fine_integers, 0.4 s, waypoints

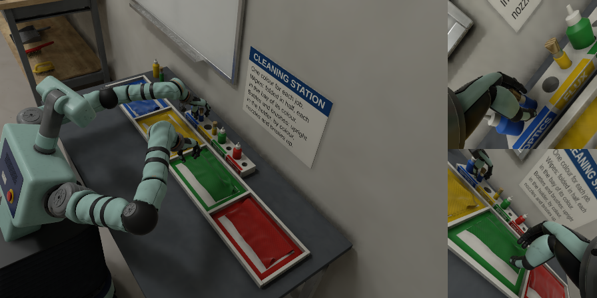R 568 -253 158, 7 0 -100, 100 -1 7, 27, tips 13 19 104, 18 59 105, 3 59 105. L 812 29 57, 12 -3 -99, -97 20 -13, 35, tips 13 -15 105, 18 -63 106, 3 -63 105. Base. Camera 79 -1031 1066, 47 56 -68, 81 -59 7
56824,-25318,15761,22006,21785,777,2709,1263,1925,10423,1795,5865,10488,341,5925,10496,81154,2891,5732,-19385,23662,-1495,3535,1281,-1534,10463,1833,-6339,10565,324,-6318,10486,0,0,0

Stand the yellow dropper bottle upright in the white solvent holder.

56835,-25325,15747,22006,21784,773,2699,1260,1934,10423,1799,5874,10481,339,5919,10499,81110,2872,6721,-19383,23664,-1495,4774,1278,-727,10466,1752,-7105,10563,324,-7127,10586,0,0,-1
